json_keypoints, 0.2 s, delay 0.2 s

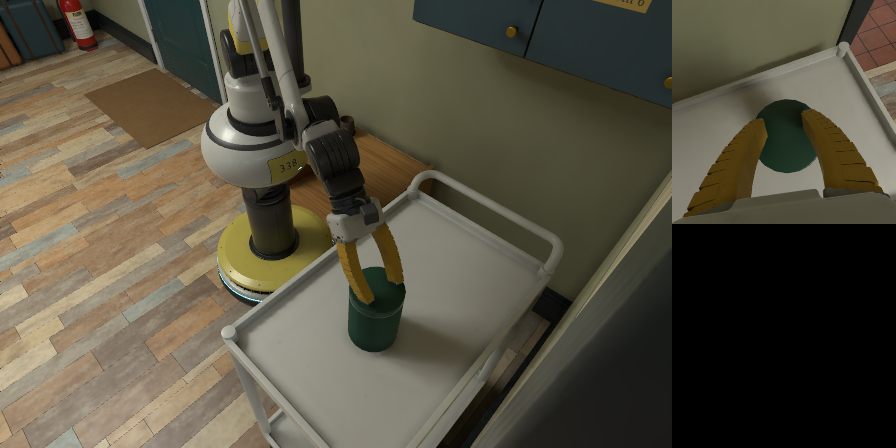R 682 -223 871, 56 -9 -82, -16 -99 0, 50. Camera 934 -589 1510, -49 48 -73, 71 71 -1
{"arm": {"points": [614.0, -212.1, 969.1, 687.2, -188.2, 870.6, 676.3, -257.5, 870.7]}}

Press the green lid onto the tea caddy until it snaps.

{"arm": {"points": [582.1, -207.3, 1039.1, 658.1, -163.6, 940.3, 640.9, -272.6, 940.5]}}
